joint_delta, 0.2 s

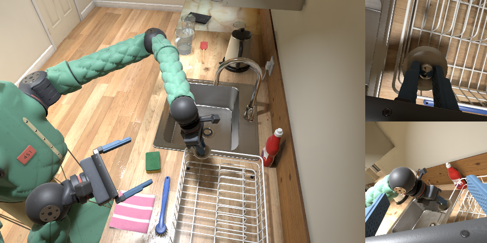R joints 56 40 -17 136 -122 68 51, 650 -143 604, 74 67 -7, 60 -71 -38, 110. L joints 103 36 -90 105 84 -88 -111, 803 80 378, 32 1 -95, 0 -100 -1, 19. Torso joints 622. Camera 819 -440 1130, -11 64 -76, 99 16 -1

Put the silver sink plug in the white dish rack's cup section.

R501500500500501500500500 L490447495472491509511481 T499
